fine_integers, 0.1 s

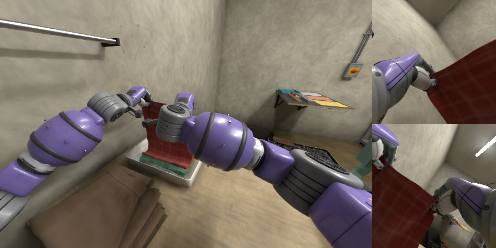R 673 70 274, 75 -6 -66, 65 -5 76, 0, tips 14 48 121, 25 50 125, 4 55 126, -12 47 122. L 728 245 282, 75 -6 -66, -66 6 -75, 0, tips 14 -50 120, 22 -55 125, 3 -54 126, -13 -48 122. Base. Head 7 26. Camera 203 11 446, 89 11 -44, 12 -99 0
67306,7034,27408,17706,16327,7440,0,1381,4812,12076,2468,4965,12475,412,5467,12641,-1240,4722,12154,72783,24485,28163,-16524,17962,-8146,0,1366,-4978,12010,2220,-5507,12503,333,-5430,12641,-1288,-4784,12180,0,0,0,1192,4507

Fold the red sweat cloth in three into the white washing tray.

66181,7369,28560,17604,16355,7537,0,1860,6743,11027,1932,3485,11682,478,4301,12061,-1241,4717,12155,71624,24928,29315,-16483,17774,-8266,0,1831,-6678,11102,1981,-3833,11732,469,-4291,12028,-1288,-4779,12181,-9,-1,0,1190,4502
